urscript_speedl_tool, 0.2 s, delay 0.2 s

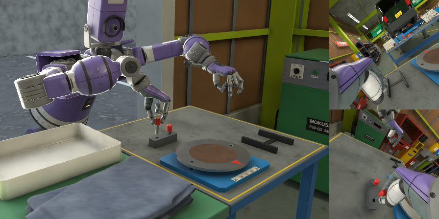R -19 410 1196, 0 100 0, 96 0 28, 6, tips 15 32 124, 16 62 126, 7 44 64, -10 41 57. L 251 352 1336, 30 91 -28, -67 41 62, 0, tips 22 -44 80, 17 -49 125, 6 -44 75, -11 -71 121. Base. Camera 505, 0 30 96, 100 -1 0

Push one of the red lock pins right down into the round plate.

speedl(in_tool([-0.092, 0.179, -0.031, -0.01, 0.02, 0.61]), a=5) # right
rq_move(255) # right
set_thumb([0.000, 0.000, 0.000]) # right
set_index([0.000, 0.000, 0.000]) # right
set_middle([0.000, 0.000, 0.000]) # right
set_ring([0.000, 0.000, 0.000]) # right
speedl(in_tool([0.000, 0.000, 0.000, 0.00, 0.00, 0.00]), a=5) # left
rq_move(255) # left
set_thumb([0.000, 0.000, 0.000]) # left
set_index([0.000, 0.000, 0.000]) # left
set_middle([0.000, 0.000, 0.000]) # left
set_ring([0.000, 0.000, 0.000]) # left
set_base([0.000, 0.000, 0.00])
